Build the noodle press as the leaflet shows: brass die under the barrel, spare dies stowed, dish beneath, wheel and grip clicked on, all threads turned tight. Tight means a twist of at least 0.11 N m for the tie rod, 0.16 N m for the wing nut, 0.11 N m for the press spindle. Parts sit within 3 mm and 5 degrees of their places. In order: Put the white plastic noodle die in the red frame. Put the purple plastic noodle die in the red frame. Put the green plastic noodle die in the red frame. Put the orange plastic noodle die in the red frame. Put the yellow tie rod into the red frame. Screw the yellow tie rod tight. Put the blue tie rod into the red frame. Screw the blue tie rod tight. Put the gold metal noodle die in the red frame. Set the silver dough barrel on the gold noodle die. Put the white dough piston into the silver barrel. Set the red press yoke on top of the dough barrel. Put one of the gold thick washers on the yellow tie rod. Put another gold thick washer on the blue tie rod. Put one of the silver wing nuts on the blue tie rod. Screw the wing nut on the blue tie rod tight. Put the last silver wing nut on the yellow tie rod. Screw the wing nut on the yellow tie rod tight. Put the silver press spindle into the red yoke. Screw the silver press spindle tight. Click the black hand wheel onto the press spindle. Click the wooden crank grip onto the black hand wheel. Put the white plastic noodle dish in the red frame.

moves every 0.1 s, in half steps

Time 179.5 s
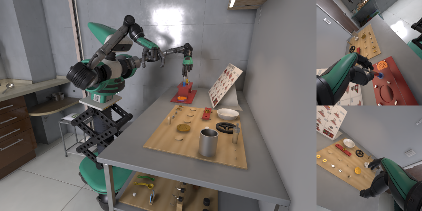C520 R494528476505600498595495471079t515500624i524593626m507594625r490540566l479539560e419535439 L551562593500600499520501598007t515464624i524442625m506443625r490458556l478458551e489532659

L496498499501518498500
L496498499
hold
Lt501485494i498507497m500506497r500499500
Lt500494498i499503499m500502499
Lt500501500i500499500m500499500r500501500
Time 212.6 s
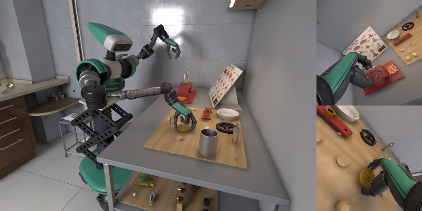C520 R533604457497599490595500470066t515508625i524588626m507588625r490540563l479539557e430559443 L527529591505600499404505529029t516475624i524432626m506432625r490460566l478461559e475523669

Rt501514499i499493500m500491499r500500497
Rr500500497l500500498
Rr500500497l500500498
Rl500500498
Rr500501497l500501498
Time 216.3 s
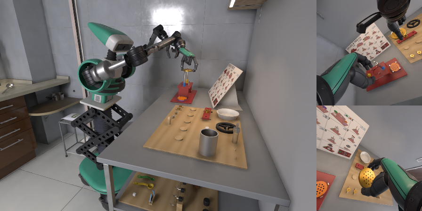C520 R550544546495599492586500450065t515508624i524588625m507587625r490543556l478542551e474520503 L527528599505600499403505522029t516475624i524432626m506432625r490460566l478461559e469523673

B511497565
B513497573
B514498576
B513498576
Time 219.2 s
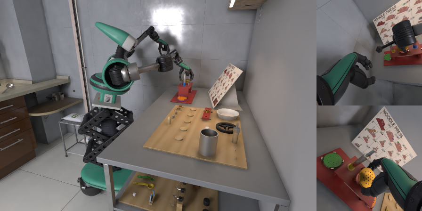C520 R556574608499599490600500491065t515508624i524588625m507588625r490543556l478542551e511533532 L512529647505600501402505479029t516475624i524432626m506432625r490460566l478461559e428523690

R500508500
R498508499
R498512499
R498518499
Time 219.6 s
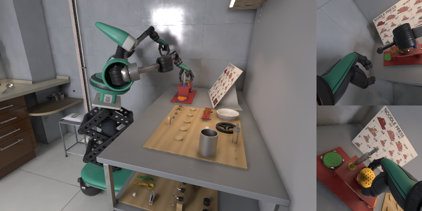C520 R556576608499599489600500491065t515508624i524588625m507588625r490543556l478542551e511534532 L512529647505600501402505479029t516475624i524432626m506432625r490460566l478461559e428523690

R500522500
R500522500
R498512499
hold
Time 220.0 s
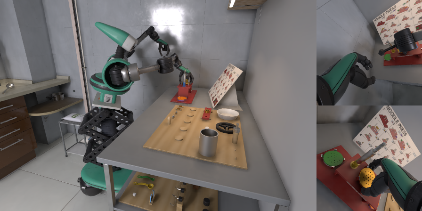C520 R556580608500599489600499491065t515508624i524588625m507588625r490543556l478542551e511535532 L512529647505600501402505479029t516475624i524432626m506432625r490460566l478461559e428523690

hold
hold
R500502500t501507500i500496500m500496500
Rt500501500i500500501m500499500
Rt500499500i500501500m500501500
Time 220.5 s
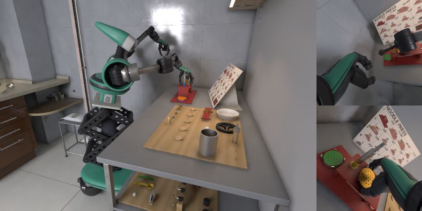C520 R556580608500599489600499491066t515507624i524588626m507588625r490543556l478542551e511535532 L512529647505600501402505479029t516475624i524432626m506432625r490460566l478461559e428523690

Rt500499500i500502500m500502500
Rt500498500i500503500m500502500
Rt500497500i500504500m500503500
Rt500494500i500507500m500504500r500498503l501498502
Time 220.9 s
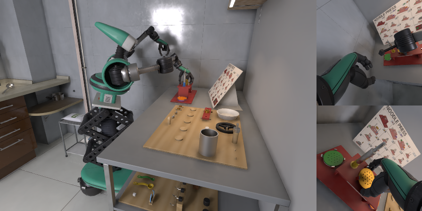C520 R556580608500599489600499491073t515504624i524591626m507591625r490543556l478542551e511535532 L512529647505600501402505479029t516475624i524432626m506432625r490460566l478461559e428523690

Ri500507499r500499503l500499502
Rt500497500i500505499r500498506l500499504
Ri500503500r500500504l500499503
Rr500500502l501498504
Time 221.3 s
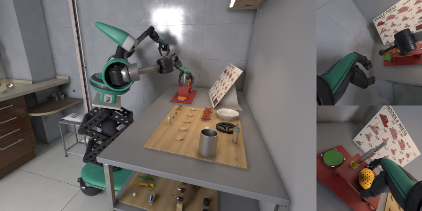C520 R556581608500599489600499491081t515500624i524598625m507593625r490541562l478540555e511536532 L512529647505600501402505479029t516475624i524432626m506432625r490460566l478461559e428523690

Rr500500502
R500490500i500498500l501500504
R500470500i500496500r500499504
R500450500t500505500i500498500m499498500r500499502l500500501
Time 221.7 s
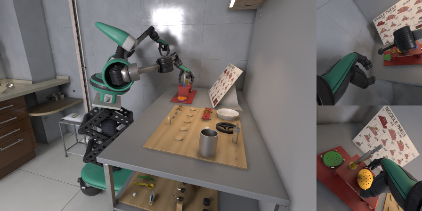C520 R556577608499599489600500491080t515500624i524595625m507593625r490541565l479539560e511535532 L512529647505600501402505479029t516475624i524432626m506432625r490460566l478461559e428523690

R498434499t500501500i500498500m499500500
R499422492500502500500t500495500i500503500m500505500r500500501
R498408480500506500500
R500422453501514498500
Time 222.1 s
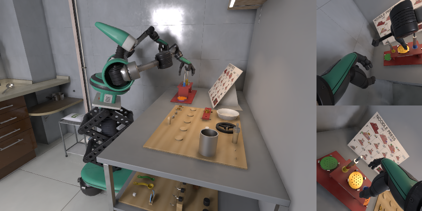C520 R556560605499599489599499488087t515496624i524598625m506598625r490540566l479539559e509527532 L512529647505600501402505479029t516475624i524432626m506432625r490460566l478461559e428523690

R498460418501524498500l500500501e504468443
R499492395500532497500e502472420
R499506387498534499500e493460415
R499514387500534500500e483452418
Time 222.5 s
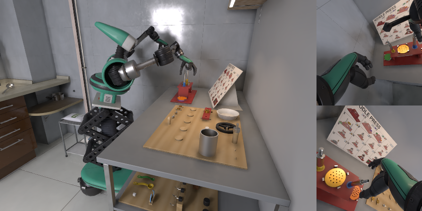C520 R555559584499600490594498467088t515496624i524598625m506598625r490540567l478539560e509521518 L512529647505600501402505479029t516475624i524432626m506432625r490460566l478461559e428523690

R500512385500534500500e481464416
R500512385500534500500e479472420
R498514384500534500500e478480424
R497512385501534498500e472478427
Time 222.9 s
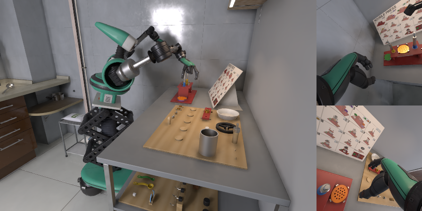C520 R555561561498600492584497446088t515496624i524598625m506598625r490540567l478539560e505514501 L512529647505600501402505479029t516475624i524432626m506432625r490460566l478461559e428523690

R499514387500534500500e471484432
R499512387500534500500e474496431
R499514387500534500500e477510431
R499512387498534499500e476516433
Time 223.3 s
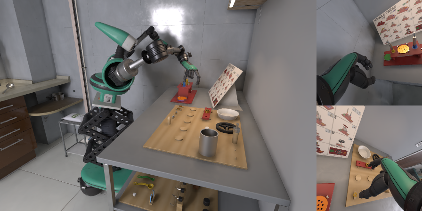C520 R554564538497600494569497427088t515496624i524598625m506598625r490540567l478539560e499513486 L512529647505600501402505479029t516475624i524432626m506432625r490460566l478461559e428523690

R499512387498534499500e474520434
R499512387501532498500e472524434
R499512387501532498500e469524437
R497512388498534499500e469528443
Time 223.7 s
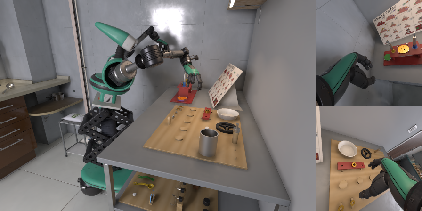C520 R554566514497600495550497413088t515496624i524598625m506598625r490540567l478539560e493518472 L512528647505600501402505479029t516475624i524432626m506432625r490460566l478461559e428523690

R497510388498534499500e468528447
R499514389498534499500e467528452
R500512388501534498500e466530453
R499512387501532498500e469534459
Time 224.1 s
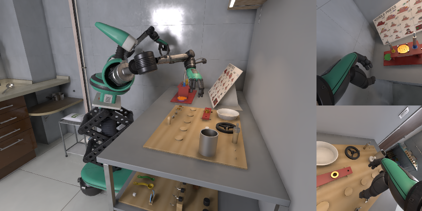C520 R554569491497600497527498404088t515496624i524598625m506598625r490540567l478539560e486524461 L512528647505600501402505479029t516475624i524432626m506432625r490460566l478461559e428523690

R497510388500532497500e470536461
R497512388498534499500
R499512389498534499500
R499512389500532497500
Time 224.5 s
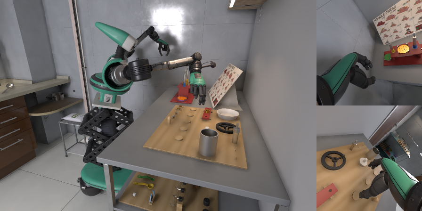C520 R553572468497600498504498400088t515496624i524598625m506598625r490540567l478539560e480531454 L512529647505600501402505479029t516475624i524432626m506432625r490460566l478461559e428523690

R497512388500532497500
R499512387500534497500
R499512387498534499500
R499512389498532499500e493502496
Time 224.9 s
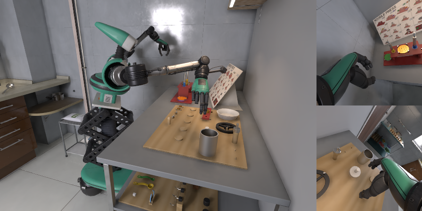C520 R553574445498600499480498402088t515496624i524598625m506598625r490540567l478539560e477536451 L512528647505600501402505479029t516475624i524432626m506432625r490460566l478461559e428523690

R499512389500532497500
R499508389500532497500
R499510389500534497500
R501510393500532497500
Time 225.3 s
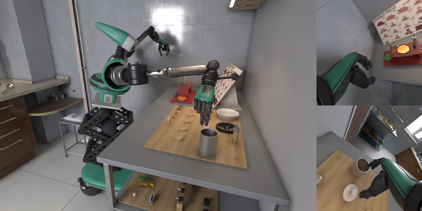C520 R552577422499600500457500410088t515496624i524598625m506598625r490540567l478539560e478535452 L512528647505600501402505479029t516475624i524432626m506432625r490460566l478461559e428523690

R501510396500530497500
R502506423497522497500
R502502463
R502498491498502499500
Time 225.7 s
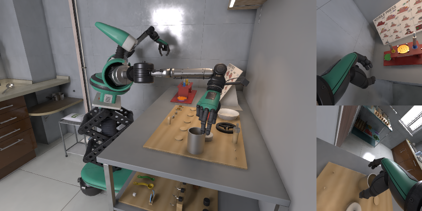C520 R552579409500600500446500416088t515496624i524598625m506598625r490540567l478539560e484535456 L512529647505600501402505479029t516475624i524432626m506432625r490460566l478461559e428523690

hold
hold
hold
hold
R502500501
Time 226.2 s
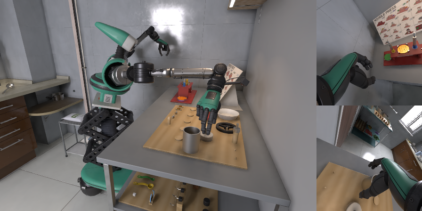C520 R552578409500600500446500416088t515496624i524598625m506598625r490540567l478539560e484535456 L512529647505600501402505479029t516475624i524432626m506432625r490460566l478461559e428523690

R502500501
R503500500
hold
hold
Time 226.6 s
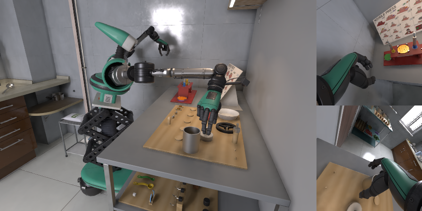C520 R553578409500600500446500416088t515496624i524598625m506598625r490540567l478539560e485535456 L512529647505600501402505479029t516475624i524432626m506432625r490460566l478461559e428523690

hold
R509496508500492500500
R521490515500484500500
R533486523500476500500
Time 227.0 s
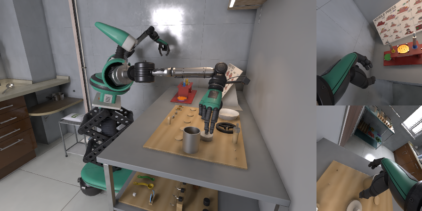C520 R555577411500600500452500412088t515496624i524598625m506598625r490540567l478539560e485534457 L512528647505600501402505479029t516475624i524432626m506432625r490460566l478461559e428523690

R538484527500472500500
R535486524500472500500
R529488519498478499500
R515494510498488499500
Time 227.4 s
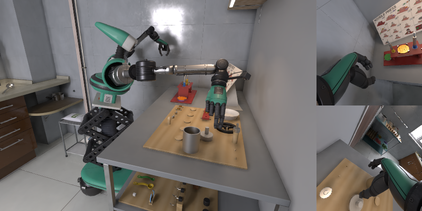C520 R562575415500600500469500405088t515496624i524598625m506598625r490540567l478539560e487533458 L512529647505600501402505479029t516475624i524432626m506432625r490460566l478461559e428523690

hold
R500500500
hold
B499500501
B491501500
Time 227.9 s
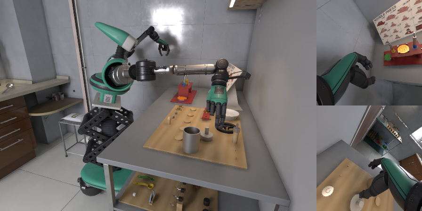C520 R563575416500600500469500405088t515496624i524598625m506598625r490540567l478539560e486533458 L512529647505600501402505479029t516475624i524432626m506432625r490460566l478461559e428523690

B476503500
B460506500
B451507500
R487490500 B450507500
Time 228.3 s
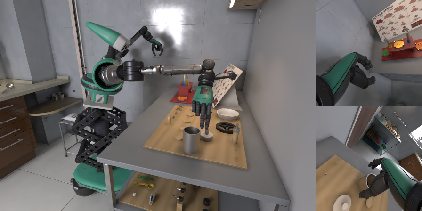C520 R545574414500600500469500405088t515496624i524598625m506598625r490540567l478539560e472533457 L494528646505600501402506479029t516475624i524432626m506432625r490460566l478461559e414523689

B457506500
B470504500
hold
hold
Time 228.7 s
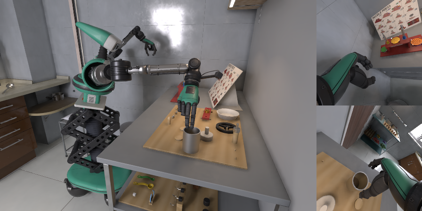C520 R534574413501600500469500405088t515496624i524598625m506598625r490540567l478539560e459533456 L484528645506600502402506479029t516475624i524432626m506432625r490460566l478461559e401523688

hold
hold
hold
hold
